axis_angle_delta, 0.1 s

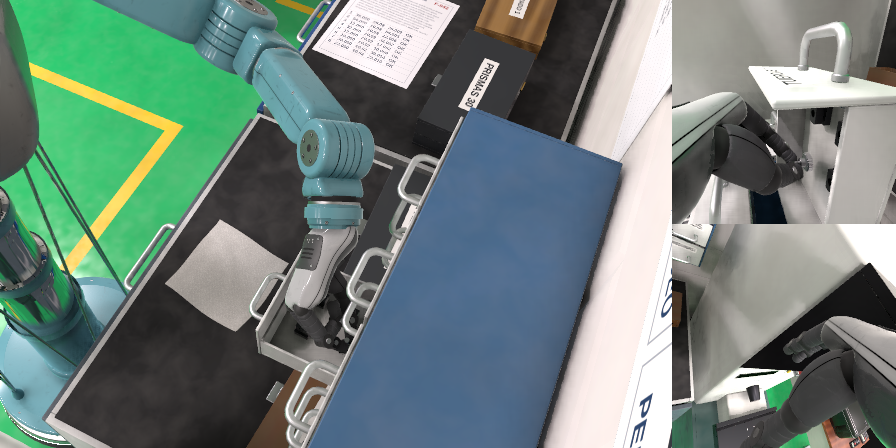R 343 49 521, 0 0 -100, 100 0 0, 96, tips 15 -12 123, 21 106 124, 4 106 125. L 566 488 271, 62 29 -73, -50 86 -9, 0, tips 15 -38 124, 16 -55 125, 6 -44 70. Camera 836 341 1035, -47 21 -86, 34 94 5

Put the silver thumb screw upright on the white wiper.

right position: 0.0 0.0 0.0
left position: -0.2 -0.2 0.7; thumb: 0.0 -0.6 -0.1; index: 0.1 0.5 -0.2; middle: 0.0 0.0 -0.2
